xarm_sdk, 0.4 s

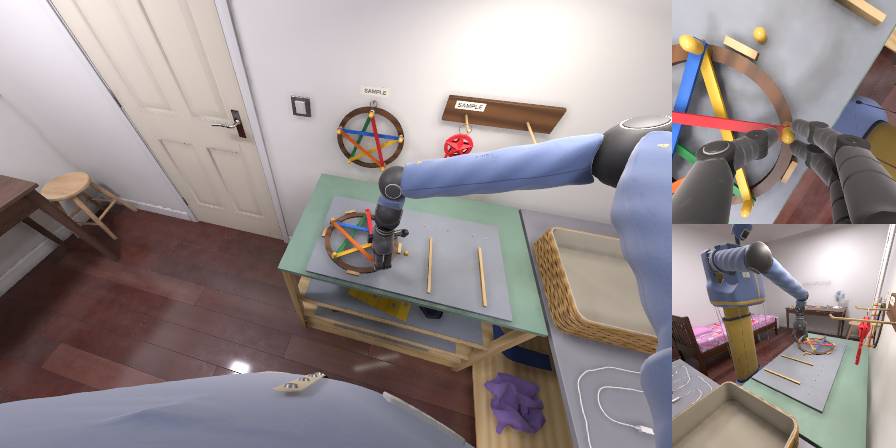R 633 -1 79, 0 0 -100, -92 -39 0, 14, tips 0 -18 177, 15 18 178, -15 18 177. Base. Camera 131 16 886, 60 17 -78, 27 -96 0
arm.set_servo_cartesian([632.9, -0.7, 78.7, 179.9, -0.2, -67.1])
arm.set_gripper_position(77)
arm.move_thumb(0.0, -18.3, 176.8)
arm.move_index(15.2, 18.0, 177.8)
arm.move_middle(-15.2, 18.0, 177.5)
base.move(0.0, 0.0, 0.0)

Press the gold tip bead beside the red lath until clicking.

arm.set_servo_cartesian([631.4, -1.0, 88.0, 180.8, -0.3, -67.1])
arm.set_gripper_position(93)
arm.move_thumb(0.0, -19.9, 176.8)
arm.move_index(15.2, 19.7, 177.8)
arm.move_middle(-15.2, 18.9, 177.4)
